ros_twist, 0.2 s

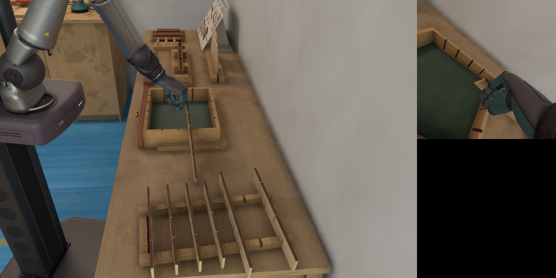R 436 243 130, 1 0 -100, 97 23 1, 0, tips 15 41 122, 23 48 124, 5 47 123, -10 40 61, -20 35 59. Base. Camera 669 -797 724, -9 82 -57, 99 13 2

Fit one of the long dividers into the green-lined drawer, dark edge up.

twist: {linear: {x: 0.001, y: -0.002, z: 0.000}, angular: {x: 0.00, y: 0.00, z: 0.00}}
gripper: {position: 0.000}
thumb: {thumb_x: 0.000, thumb_y: 0.000, thumb_z: 0.000}
index: {index_x: 0.000, index_y: 0.000, index_z: 0.000}
middle: {middle_x: 0.000, middle_y: 0.000, middle_z: 0.000}
ring: {ring_x: 0.000, ring_y: 0.000, ring_z: 0.000}
little: {little_x: 0.002, little_y: -0.002, little_z: 0.007}
cmd_vel: {linear: {x: 0.000, y: 0.000}, angular: {z: 0.00}}
